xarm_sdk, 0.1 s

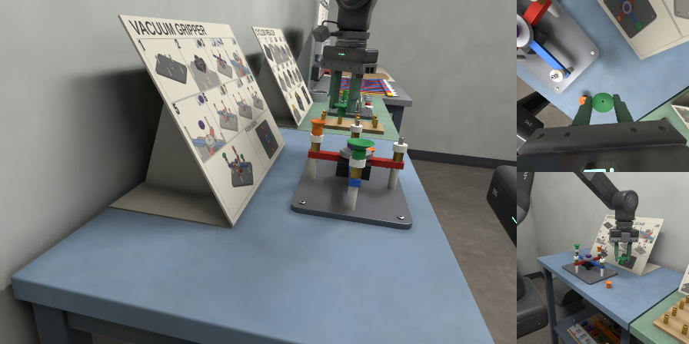R 493 -116 114, 0 0 -100, 84 -54 0, 38. Camera 426 703 257, 27 -89 -36, -95 -31 5
arm.set_servo_cartesian([492.6, -115.9, 113.9, 179.8, 0.2, 57.2])
arm.set_gripper_position(290)

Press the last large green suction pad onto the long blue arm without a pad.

arm.set_servo_cartesian([474.7, -77.7, 133.4, 180.1, 0.0, 57.2])
arm.set_gripper_position(257)
